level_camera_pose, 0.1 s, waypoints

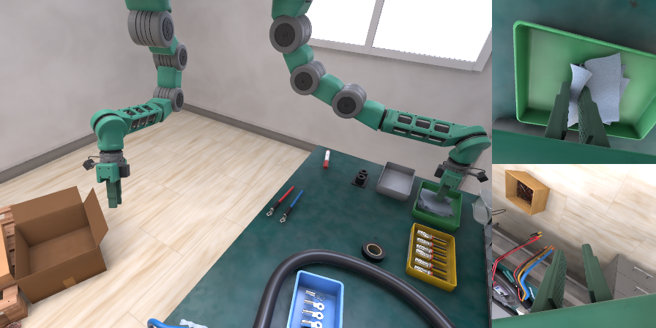R -379 606 627, 2 91 -42, -5 42 91, 24. L 699 654 745, 0 100 0, -60 0 -80, 13. Base. Camera 1439, 2 57 82, 100 -3 0
R405651407502591458495542591024 L675663436500600500440500420013 B500500500

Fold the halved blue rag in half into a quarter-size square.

R405651407503591458495542590025 L673653432500600500440500420008
